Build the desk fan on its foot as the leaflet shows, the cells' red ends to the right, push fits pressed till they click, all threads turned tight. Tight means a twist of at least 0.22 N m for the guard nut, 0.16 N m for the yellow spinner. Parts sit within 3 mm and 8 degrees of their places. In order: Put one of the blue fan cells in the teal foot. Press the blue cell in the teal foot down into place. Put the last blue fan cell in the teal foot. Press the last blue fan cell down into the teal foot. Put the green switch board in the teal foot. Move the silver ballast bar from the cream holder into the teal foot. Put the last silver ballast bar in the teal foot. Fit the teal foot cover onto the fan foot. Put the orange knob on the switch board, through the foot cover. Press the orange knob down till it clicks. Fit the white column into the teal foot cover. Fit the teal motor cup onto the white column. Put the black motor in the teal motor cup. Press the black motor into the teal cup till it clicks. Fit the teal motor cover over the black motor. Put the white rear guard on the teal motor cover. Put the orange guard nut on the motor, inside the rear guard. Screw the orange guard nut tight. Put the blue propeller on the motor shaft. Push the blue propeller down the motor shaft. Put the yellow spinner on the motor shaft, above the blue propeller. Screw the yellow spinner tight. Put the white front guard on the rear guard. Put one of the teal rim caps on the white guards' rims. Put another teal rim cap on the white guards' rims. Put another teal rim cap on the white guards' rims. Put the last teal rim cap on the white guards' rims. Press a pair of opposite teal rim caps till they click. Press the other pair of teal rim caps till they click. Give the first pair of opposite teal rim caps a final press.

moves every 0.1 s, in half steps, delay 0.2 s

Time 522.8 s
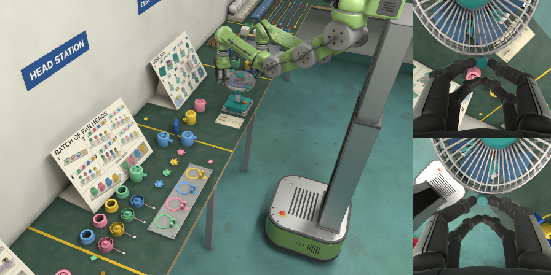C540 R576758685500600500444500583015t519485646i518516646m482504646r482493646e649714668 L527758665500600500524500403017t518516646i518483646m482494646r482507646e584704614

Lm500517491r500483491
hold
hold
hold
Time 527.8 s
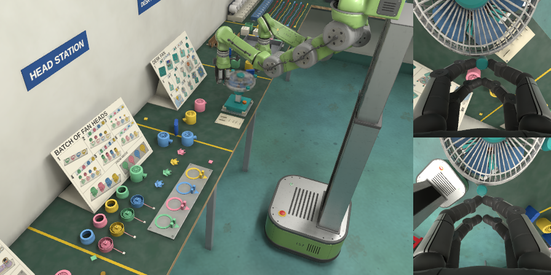C540 R579751687500600500444500583000t519494648i518507648m482507647r482492647e650711668 L527758665500600500524500403013t518514646i518485646m482495645r482505645e585704614

Ri500492497 Li500499500m500499500r500501500
Rt500505498i500492497 Lt500501500i500499500m500499500r500501500
Lt500501499i500498499m500498499r500502499
Ri500493497m500497499r500503499 Lt500502500i500498500m500498500r500502500
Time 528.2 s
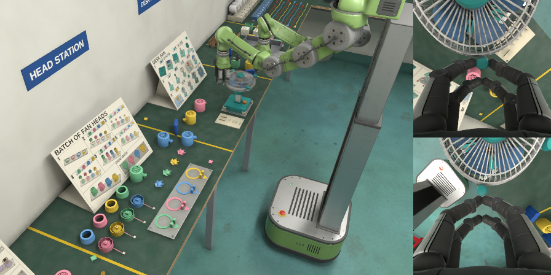C540 R578751687500600500444500583000t519495648i518507648m482506646r482494646e650711668 L527758665500600500524500403017t518516646i518483646m482493646r482507646e584704614

Rt500504498 Lt500507500i500494500m500489500r500511500
Rm500496498r500504498 Lt500506501m500488501r500512501
Lt500503501i500497501
Lt500499501i500501501m500494501
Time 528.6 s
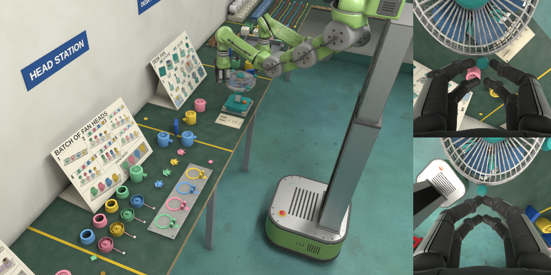C540 R579751687500600500444500583000t519495647i518507648m482507646r482493646e650711668 L527758665500600500524500403025t518520646i518479646m482487646r482513645e585704614

L502494498
Rt500504498 L502486498t500499500i500502500r500501500
Ri500494497 L502478498
Rt500503498 L502476498
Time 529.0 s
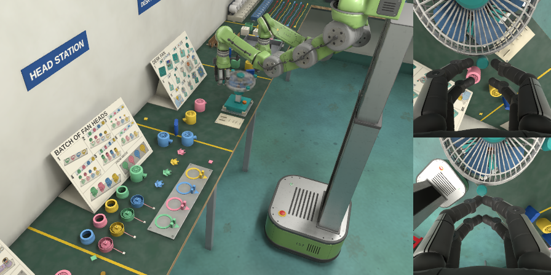C540 R578751687500600500444500583000t519494647i518507648m482506646r482494646e650711668 L527757665500600500524500403027t518521647i518478647m482480647r482520646e584704614

L496476497t500494500i500505500m500505500r500496500
L485478493
L483482493t500494500i500505500m500505500
Rt500503498 Lt500494500i500506500m500505500r500496501
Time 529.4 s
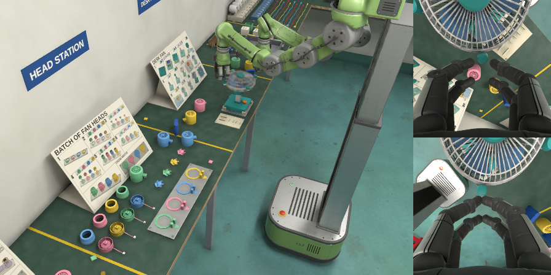C540 R579751687500600500444500583000t519494647i518506647m482506646r482494646e650711668 L526752665500600500524500403021t518518647i518481647m482481647r482519646e584703614

Lt500494500i500505500m500505500r500496500
Ri500495498 Lt500494500i500506500m500505500r500495500
Lt500494500i500506500m500505500r500495500
Lt500495500i500506500m500505500r500495500
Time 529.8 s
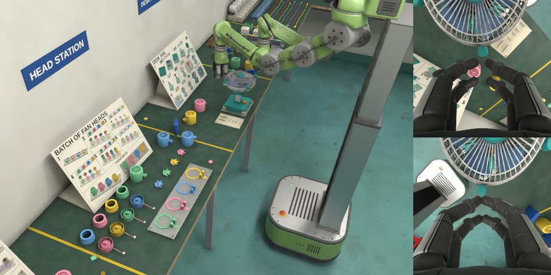C540 R578751687500600500444500583000t519493647i518506647m482506646r482494646e650711668 L524751664500600500524500403007t518510647i518487647m482487647r482514647e582701615

Li500506500m500505500r500495500
R498500498 L504500499m500505500r500495500
R495504495i500496497m500497498r500503498 L510502500i500504499m500504500r500495500
R493506493t500503498 L516506501t500495498i500507497m500505498r500496498
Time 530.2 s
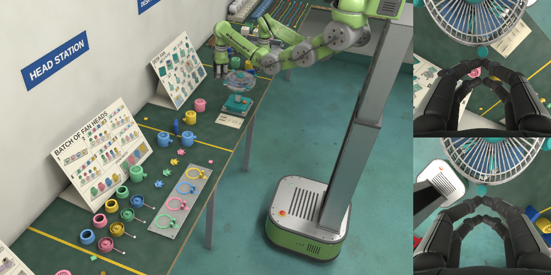C540 R578751687500600500444500583000t519493646i518506647m482506646r482494646e650711668 L524751664500600500524500403000t518506647i518492648m482493647r482509647e582701615

R491508492i500496498 L516508501i500507497r500496498
R495510493r500503499 L514508501
R499508496 L508508500t500495498i500507497m500505498r500495498
R500508498t500502499 L503508496
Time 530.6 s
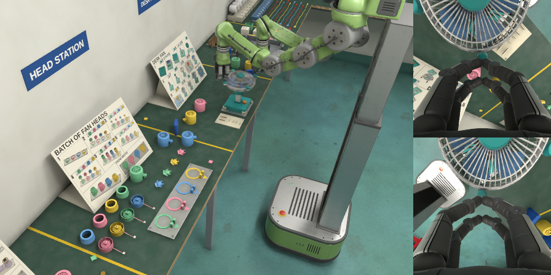C540 R577753686500600500444500583000t519494646i518506646m482506645r482493645e649711668 L527753665500600500524500403000t518505647i518493647m482494647r482507647e584703614

R500506498i500496498 L501508496
R502504498 L502506498
R502504498 L502504498t500492496i500512495m500509496r500491496
Lt500484492i500523488m500520489r500480489
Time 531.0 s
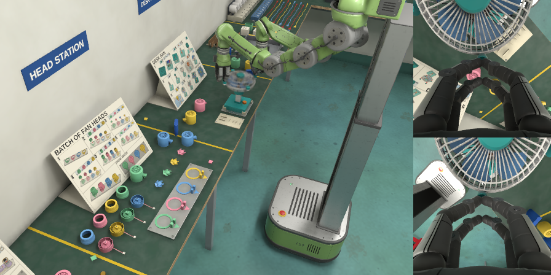C540 R576755686500600500444500583000t519493646i518506646m482506645r482493646e649713668 L527754665500600500524500403000t518505647i518493647m482494647r482507647e584704614

Rt500511495i500485493m500486494r500514493 Lt500477486i500532479m500530480r500470481
Rt500519490i500474485m500475486r500525486 Li500533479m500530480r500470481
Rt500522488i500469481m500471482r500529482
L503504496
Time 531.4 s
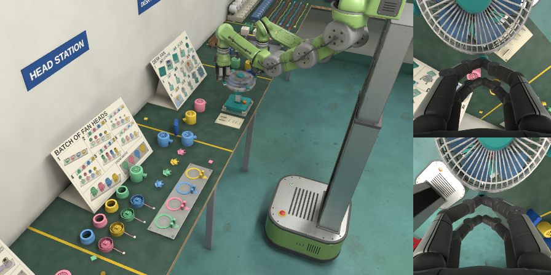C540 R576755686500600500444500583000t519494645i518505646m482505645r482494645e649713668 L527754665500600500524500403000t518504646i518494647m482496646r482506646e584704614

R502504498t500521488i500469481 L503506496
R502508498t500522488 L503510496
R502514498 L503516496
R502520498 L503522496
R500522498 L503528496
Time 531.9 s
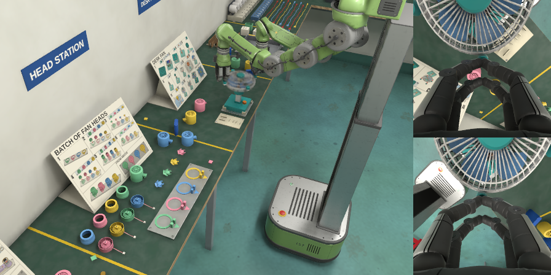C540 R576755686499600500444500583000t519495645i518505646m482505645r482495645e649713668 L527754665500600501524501403000t518504646i518494647m482496646r482506646e584704614

R500524500i500468480 L503534496
L503536496
R500526500501500496500
hold
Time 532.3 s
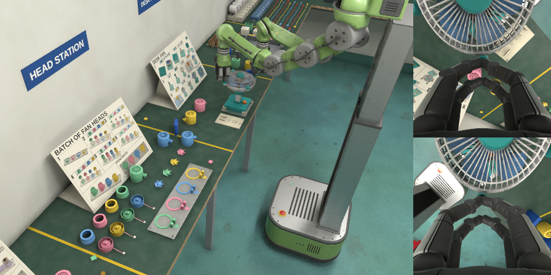C540 R576755686498600500444499583000t519496645i518505646m482505645r482495645e649714669 L527755665499600501524501403000t518504646i518494646m482496646r482506646e584703614

Rt500522488
hold
hold
Rt500520490i500471483m500475485r500525485 L503530495t500480489i500529483m500526484r500474484
R500524500t500518491i500473485m500477487r500523487 L505524495t500482490i500527484m500524485r500476486
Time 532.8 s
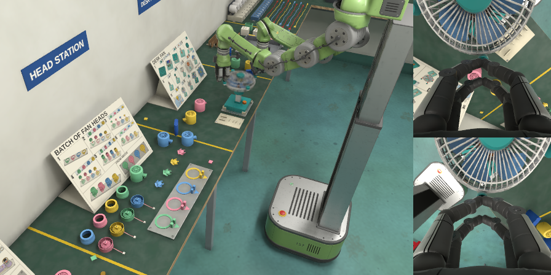C540 R576755686497600500444498583000t519496645i518505646m482505645r482495645e649714669 L527755665499600502524502403000t518504646i518494646m482496646r482506646e583703614

R500518500t500517492i500474487m500479488r500522488 L503518496t500483491i500525486m500522487r500478487
R500512500t500516492i500476487m500480489r500520489 L503514496t500484492i500524487m500521488r500479488
R500504498t500516493i500477488m500481490r500520490 L503506496t500485492i500523488m500520489r500479489
R502498498t500515493r500519490 L503500496r500480489
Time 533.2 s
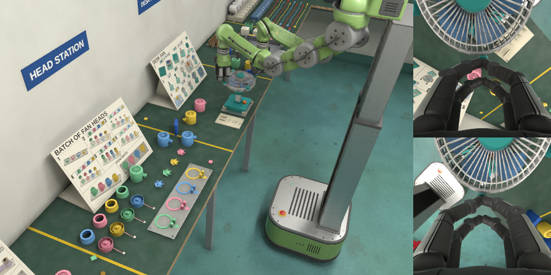C540 R576755686498600500444499583000t518496646i518505646m482505645r482495645e649714669 L527755665500600501524501403000t518504646i518494646m482496646r482506646e584703614

R502494498i500477489 L503494496i500522488m500519489
R502492498i500478489m500482491r500518491 L505490497t500486493i500522489m500519490r500481490
Rt500508495i500486492m500490494r500511494 Lt500493496i500514493m500511494r500489494
R505496497t500494499i500502498m500504499r500496499 Lt500506499i500498498m500496499r500503499
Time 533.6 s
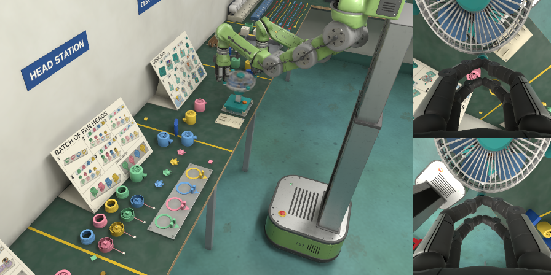C540 R576754686500600500444500583000t518496646i518506647m482505645r482495645e649713668 L527755665500600500524500403000t518504646i518494647m482496646r482506646e584704614

Rt500485500i500514500m500514501r500486501 Lt500515501i500486500m500485501r500514501
Rt500485501i500515501m500515502r500485502 L500498498t500515500i500485500m500484501r500514501
Rr500488502 Lt500511501
Rt500496500
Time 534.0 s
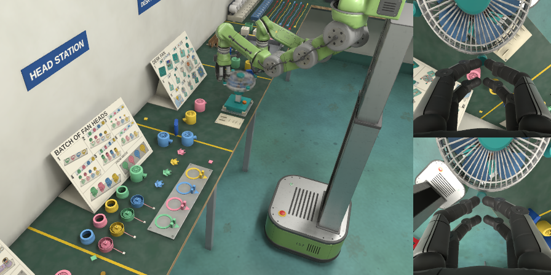C540 R576753686500600500444500583003t519489646i518508645m482509645r482491645e649713668 L527754665500600500524500403003t518510646i518492645m482491645r482509645e584704614

Lm500498500
Lr500501500
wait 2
L502506498
L500514498
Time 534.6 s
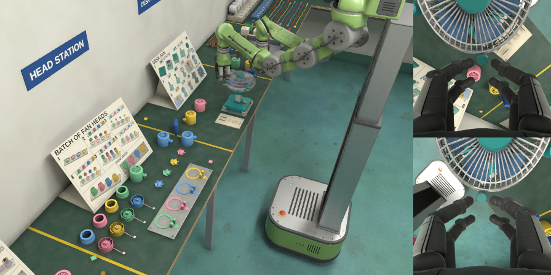C540 R576754686500600500444500583025t518479646i518521647m482521647r482479647e649713668 L527753665500600500524500403026t518521647i518479646m482479647r482521647e584704614

L500516498
L501514496
L503508496
L502504498
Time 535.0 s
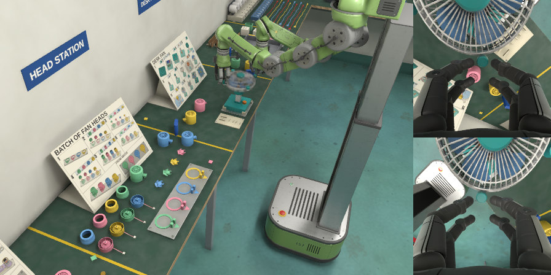C540 R576754686500600500444500583025t519479646i518521647m482521647r482479647e649713668 L527756665500600500524500403026t518521647i518479646m482479647r482521647e584704614

hold
hold
Lt500496500i500502501m500503500r500497500
Lt500494500i500504501m500505500r500495500
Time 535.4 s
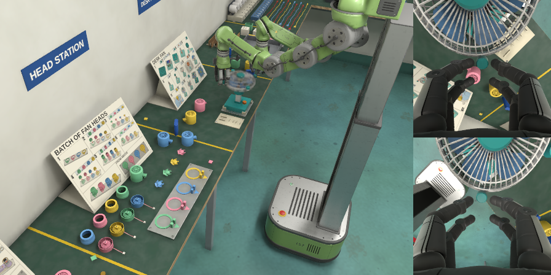C540 R576754686500600500444500583025t518479646i518521647m482521647r482479647e649713668 L527758665500600500524500403026t518521647i518479646m482479647r482521647e585704614

Lt500494500i500504500m500505500r500495500
Lt500494500i500506500m500505500r500495500
Lt500499500i500506500m500505500r500495500
Li500501500m500505500r500495500
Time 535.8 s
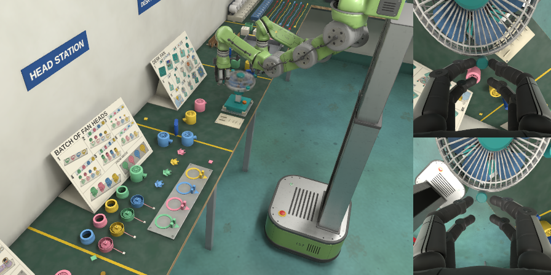C540 R576754686500600500444500583025t518479646i518521647m482521647r482479647e649713668 L527758665500600500524500403018t518516647i518482647m482483647r482516647e585704614

Lt500500499m500505500r500495500
Lm500505500r500495500
Lm500505500r500495500
Lm500505500r500495500
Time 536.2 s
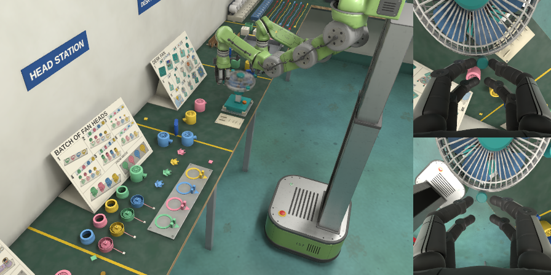C540 R576754686500600500444500583025t518479646i518521647m482521647r482479647e649713668 L527758665500600500524500403018t518517647i518483647m482489647r482511647e585704614

Lt500497499i500505499m500503499r500497499
Lt500491497i500513495m500509495r500491495
Lt500487495i500520492m500516491r500484491
Lt500485493i500521490m500518490r500482490
Lt500485494i500521491
hold
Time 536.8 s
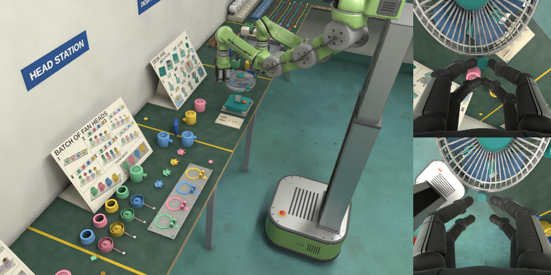C540 R576754686500600500444500583025t518479646i518521647m482521647r482479647e649713668 L527758665500600500524500403014t518515646i518485647m482495645r482505645e585704614

hold
L503496496
L502494498
L502494498
L502492498
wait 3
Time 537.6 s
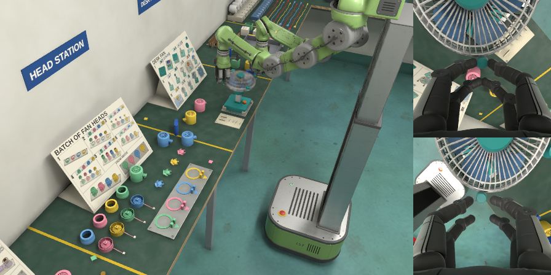C540 R576754686500600500444500583025t518479646i518521647m482521647r482479647e649713668 L527757665500600500524500403014t518515647i518485647m482495645r482505645e585704614

L500498498
L500502498t500489496i500516494m500513494r500487494
Lt500496498i500506498m500505498r500495498
Lt500501500i500499500m500499500r500501500
Lt500501500i500499500m500499500r500501500
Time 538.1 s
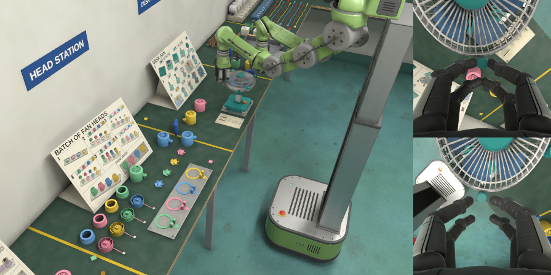C540 R576754686500600500444500583025t518479646i518521647m482521647r482479647e649713668 L527758665500600500524500403015t518515647i518484647m482494646r482506646e585704614

Lt500501500i500498500m500498500r500502500
Lt500502500i500498500m500498500r500502500
Lt500505500i500495500m500493500r500507500
Lt500507499i500494499m500488500r500512500
Lt500504500i500497500m500489501r500511501
Lt500500499m500492501r500508501
Lt500498500i500501500
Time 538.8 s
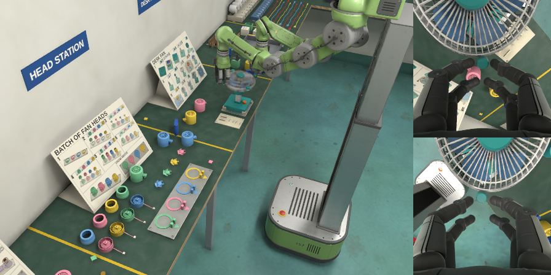C540 R576754686500600500444500583025t518479646i518521647m482521647r482479647e649713668 L527758665500600500524500403027t518521647i518479647m482487646r482513646e585704614

Lm500498500r500502500
hold
Lr500501500
hold
L503496496
L503488496
L502480498
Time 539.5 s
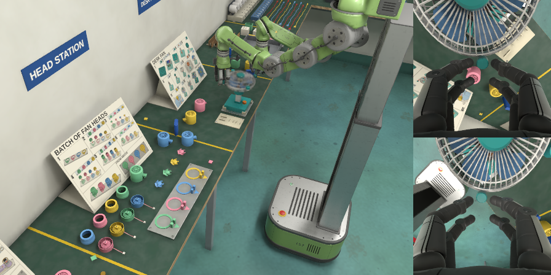C540 R576754686500600500444500583025t518479646i518521647m482521647r482479647e649713668 L527758665500600500524500403027t518521646i518478647m482479647r482521647e585704614

L502474498
R502496500 L504472493500496500500
R503488507500494500500 L501474474500480500500
R503480517500484500500 L501478453500460500500
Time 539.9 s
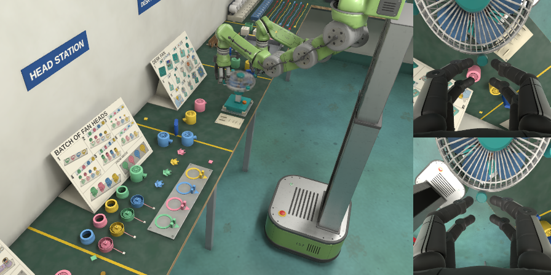C540 R576754686500600500444500583025t518479646i518521647m482521647r482479647e649713668 L527755665500600500524500403027t518521646i518478647m482479647r482521647e584704614

R497478536500468500500 L513484444500448500500
R487482555500456500500 L528492444500444498500
R473490554502448500500 L540498453500444498500
R458496547502444500500 L545500460498444500500
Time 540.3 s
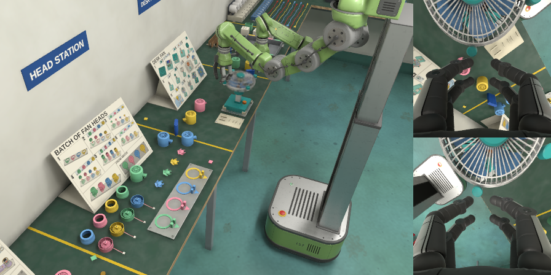C540 R576750690500600500434500575025t518479646i518521647m482521647r482479647e648710670 L528749657499600501548501412027t518521646i518478647m482479646r482521647e586708609

R449498539502444500500e446472524 L550500465498444500500e517516487
R445498532500444500500 L555500470498444498500
R441498521500444502500 L560500475500444500500
R440498514502444502500 L563500480500444500500
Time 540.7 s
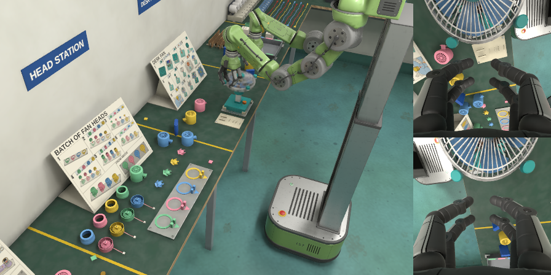C540 R567749701500600500409500542025t518479646i518521647m482521647r482479647e638705675 L537749648500600500580501441027t518521646i518478647m482479646r482521647e594715602

R438496506502444502500 L564498488500444498500
R437498498502446502500 L562500496498446498500
R443502491502450502500 L554504505498450498500
R452504484500456502500 L545508511500456498500
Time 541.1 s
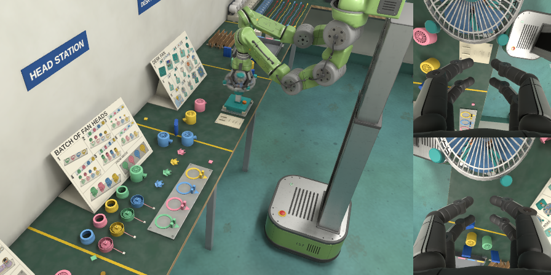C540 R554749705501600500400501500025t518479646i518521647m482521647r482479647e625699679 L550749644499600501598501480027t518521646i518478647m482479646r482521647e605715596

R463504482500466502500 L536506513500466500500
R475504485502476502500 L529504510500474500500
R490502490502486502500 L515502505
L508500502500496500500
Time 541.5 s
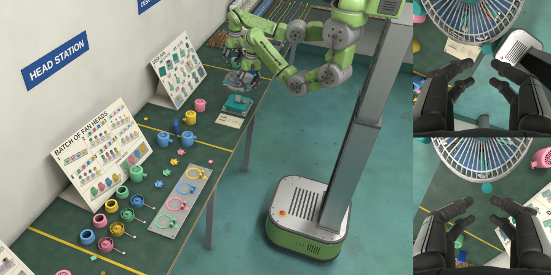C540 R543750703500600500405500470025t518479646i518521647m482521647r482479647e616695680 L560750645500600500599500510027t518521646i518478647m482479646r482521647e611716594

hold
hold
hold
hold
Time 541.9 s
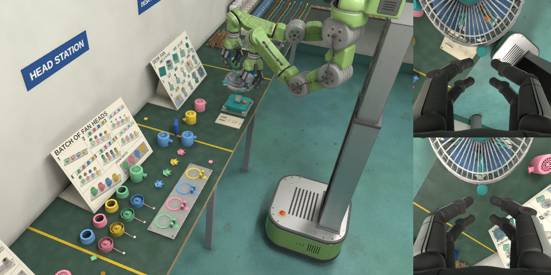C540 R541751702500600500408500462025t518479646i518521647m482521647r482479647e615694680 L562751647499600500598501519027t518521646i518478647m482479646r482521647e612716594

R500498498
L500498498
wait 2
R506514489 L498512510
R510528482 L496526520
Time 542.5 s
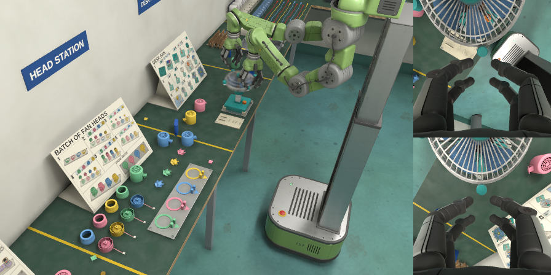C540 R541751702499600500408500462025t518479646i518521647m482521647r482479647e615694680 L562751647500600500598500519027t518521646i518478647m482479646r482521647e611716594

R507532487 L497530516
R503524496 L499526504
R502512498 L502516498
hold
